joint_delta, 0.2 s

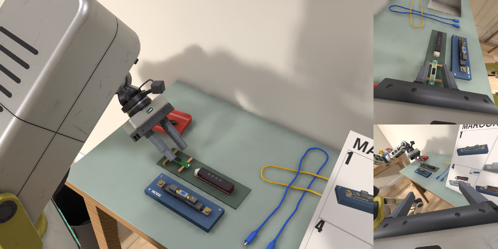R joints -9 48 50 127 -60 91 -34, 308 -289 199, 40 82 -41, 90 -44 0, 110. L joints 12 56 -9 114 -82 70 -48, 414 205 45, 24 -75 -61, -95 -31 0, 31. Torso joints 305. Base. Camera 71 -372 759, 40 61 -69, 82 -57 -3

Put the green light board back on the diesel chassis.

L487493495494492491486500 B500500500
